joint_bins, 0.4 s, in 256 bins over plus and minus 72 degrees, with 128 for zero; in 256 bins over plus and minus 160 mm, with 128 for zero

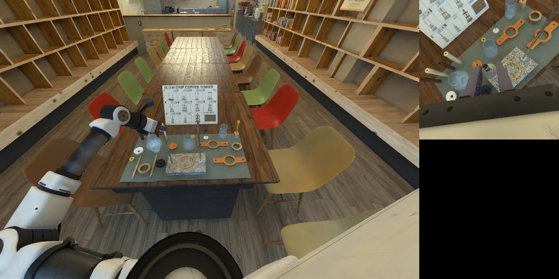R joints -64 81 76 105 86 63 13, 815 -14 1035, 43 -54 -72, -79 -62 0, 27. Torso joints 671. Base. Head -22 44. Camera 246 -30 1466, 66 -26 -70, -37 -93 0

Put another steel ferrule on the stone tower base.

126 120 137 128 136 121 132 0 128 128 128 128 128 128
